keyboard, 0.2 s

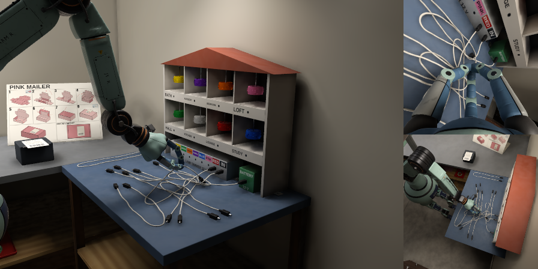R -70 367 1078, 68 63 38, 70 -39 -59, 0, tips 0 -6 149, 4 4 148, -7 6 149. Base. Camera 454, 0 24 97, 100 -1 0

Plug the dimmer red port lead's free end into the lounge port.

> d7 r13 s19 i1 e7 l1 z6
